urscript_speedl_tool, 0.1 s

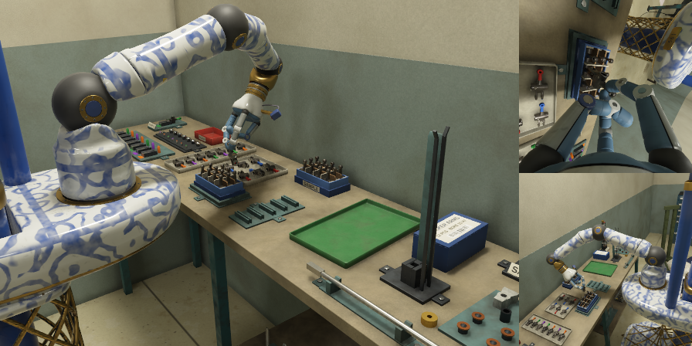R -88 408 1236, -43 77 -47, -78 -58 -24, 15, tips 0 28 101, 9 4 144, -8 3 144. Base. Camera 539, -1 37 93, 100 4 0

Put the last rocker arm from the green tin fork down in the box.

speedl(in_tool([-0.163, 0.044, 0.010, -0.38, -0.29, -0.65]), a=5)
rq_move(255)
set_thumb([0.000, 0.000, 0.000])
set_index([0.000, 0.000, 0.000])
set_middle([0.000, 0.000, 0.000])
set_base([0.000, 0.000, 0.00])
